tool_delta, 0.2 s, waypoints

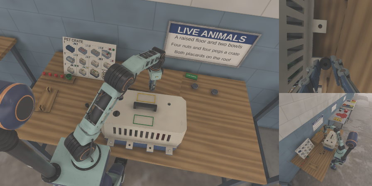R 130 958 744, -1 100 0, -21 0 98, 26. Base. Camera 1192, 4 81 58, 100 -5 0

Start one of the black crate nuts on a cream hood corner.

R454474499501499486490
